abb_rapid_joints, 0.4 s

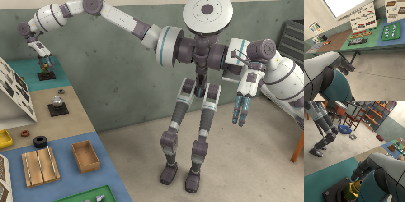R joints 30 115 -60 56 0 92 35, 301 -921 864, 0 0 -100, 29 96 0, 51, tips 21 22 153, 33 94 155, 9 95 155. L joints 104 52 -28 129 68 -115 53, 619 255 1081, 0 0 -100, -100 0 0, 119, tips 21 14 152, 30 -130 154, 6 -130 154. Torso joints 280. Base. Camera 1646 207 1675, -82 -25 -52, -34 94 8
T_ROB_R: MoveAbsJ [29.6,115.1,-60.4,55.7,0.2,92.4,35.3], vmax, fine, tool0;
T_ROB_R: g_MoveTo 51.4;
T_ROB_R: Set_thumb [21.0,22.5,153.2];
T_ROB_R: Set_index [33.3,94.1,154.5];
T_ROB_R: Set_middle [9.0,94.6,154.7];
T_ROB_L: MoveAbsJ [103.7,52.4,-28.4,128.9,68.5,-115.2,53.0], vmax, fine, tool0;
T_ROB_L: g_MoveTo 119.0;
T_ROB_L: Set_thumb [21.4,13.5,151.9];
T_ROB_L: Set_index [29.9,-129.6,153.6];
T_ROB_L: Set_middle [5.8,-130.1,154.5];
Set_torso [279.7];
Set_base [0.0,0.0,0.0];

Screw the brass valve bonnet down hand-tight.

T_ROB_R: MoveAbsJ [26.9,114.3,-55.9,54.0,-5.8,96.2,29.3], vmax, fine, tool0;
T_ROB_R: g_MoveTo 51.1;
T_ROB_R: Set_thumb [21.1,22.6,153.2];
T_ROB_R: Set_index [33.3,93.9,154.6];
T_ROB_R: Set_middle [9.2,94.6,154.4];
T_ROB_L: MoveAbsJ [103.7,52.4,-28.3,128.8,68.5,-115.2,53.0], vmax, fine, tool0;
Set_base [0.0,0.1,0.0];
